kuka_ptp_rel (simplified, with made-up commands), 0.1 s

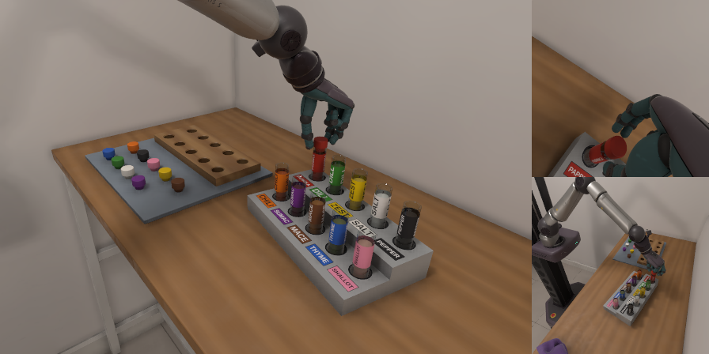R joints -22 47 -32 79 39 25 -18, 713 23 141, 0 0 -100, 99 -11 0, 38, tips 15 20 124, 24 72 126, 8 73 125, -10 42 58, -22 41 53. Torso joints 685. Base. Camera 184 -438 435, 57 67 -48, 77 -64 2

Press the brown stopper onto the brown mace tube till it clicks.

GRIP(45.6)
SET_thumb({thumb_x -0.1, thumb_y 1.2, thumb_z 0.1})
SET_index({index_x 0.0, index_y -1.6, index_z -0.8})
SET_ring({ring_x 0.0, ring_y 0.1, ring_z 1.6})
SET_little({little_x -0.1, little_y 0.0, little_z 1.4})
